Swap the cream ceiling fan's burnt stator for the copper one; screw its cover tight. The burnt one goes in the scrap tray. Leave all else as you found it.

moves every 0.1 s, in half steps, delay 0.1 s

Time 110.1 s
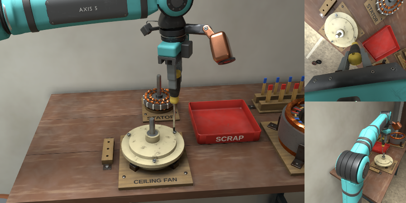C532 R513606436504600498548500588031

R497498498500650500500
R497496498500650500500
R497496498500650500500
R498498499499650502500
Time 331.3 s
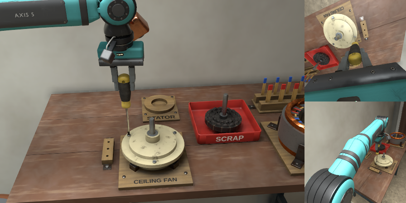C532 R479607434501600507401500513031

R497500498499650502500
R496500500499648502500
R496500500499648502500
R496500500500648500500
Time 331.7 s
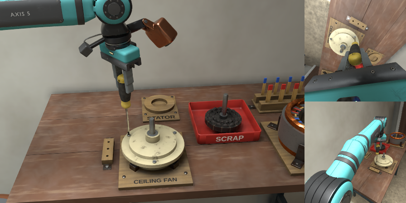C532 R479607434506600504440500580031

R497500498500646500500
R497500498500646500500
R498500499499646502500
R497500501499648502500
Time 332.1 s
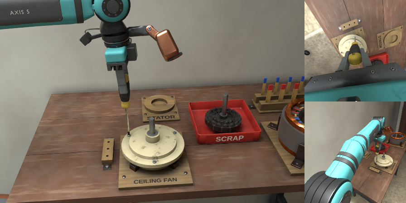C532 R479607434507600499514500599031

R497500501500650500500
R496500500500652500500
R497500498500652500500
R498500499500652500500
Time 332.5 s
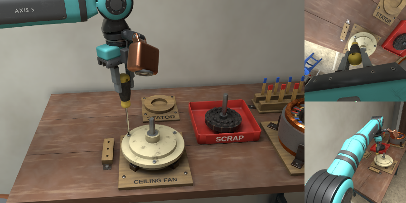C532 R479607434504600494581500558031

R498500499500652500500
R498500499500652500500
R497500498500652500500
R497498498500628500500
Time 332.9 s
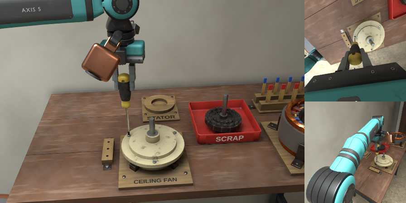C532 R479607434498600493598500481031

R498494499500584500500
R498492499500518500500
R498492499500448500500
R497494498500394500500
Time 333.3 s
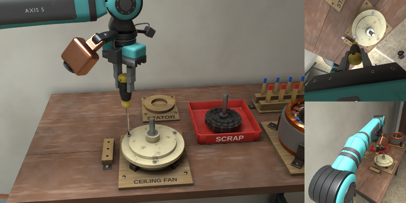C532 R479607434496600495582501443031

R497496498498364499500
R497496498498354499500
R498496499499352497500
R498496499501350498500
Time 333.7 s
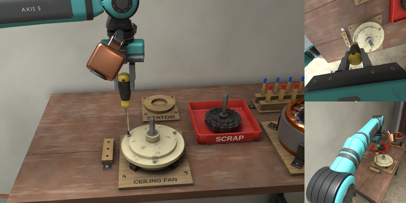C532 R479607434500600493600501509031

R498496499501350498500
R498496499500350500500
R497496501500352500500
R497498501500354500500
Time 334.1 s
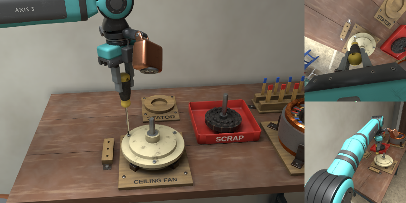C532 R479607434505600495561501579031

R498498499503356499500
R497498498503356499500
R497496498503356499500
R496496500500356500500
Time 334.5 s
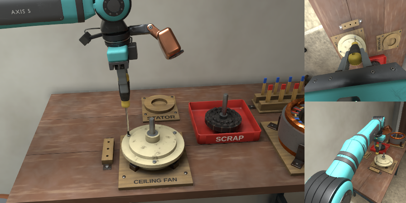C532 R479607434507600501487500599031

R497496501500356500500
R497498501500356500500
R498498499502354501500
R497498498502352501500
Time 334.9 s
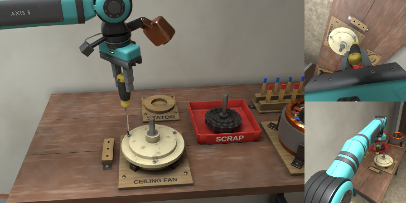C532 R479607434505600505421501561031

R497496498502350501500
R497496498500350500500
R498496499500350500500
R498498499500350500500
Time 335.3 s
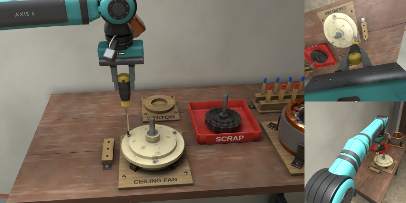C532 R479607434500600507401501485031

R498502499499350502500
R496506500499364502500
R496506500499440502500
R497504498499530502500
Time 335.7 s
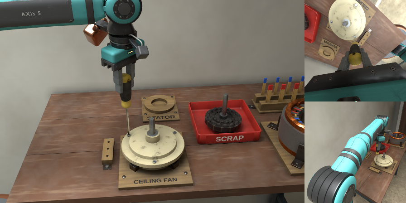C532 R479607434495600505441501419031

R497500498499602502500
R497500498499636502500
R497500498499648502500
R497500498499652502500
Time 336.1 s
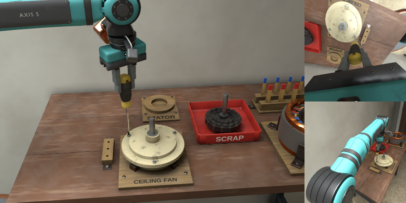C532 R479607434497600507411501454031

R497500498499652502500
R497500498499652502500
R497500498499652502500
R497500498499650502500
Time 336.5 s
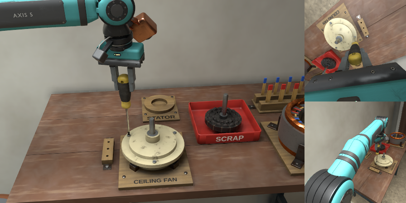C532 R479607434503600507405501533031

R497500498499648502500
R497500498499648502500
R497500498500648500500
R496500500500646500500
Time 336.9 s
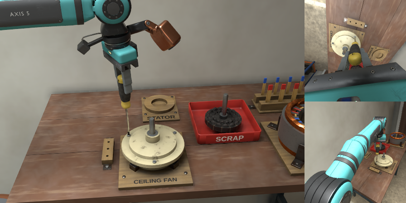C532 R479607434507600503457500590031

R496500500500646500500
R497500501499646502500
R498500499499648502500
R498500499500650500500
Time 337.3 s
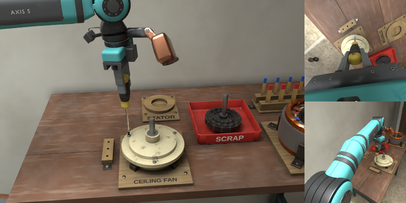C532 R479607434507600497533500594031

R497500498500654500500
R498496499500482500500
hold
hold
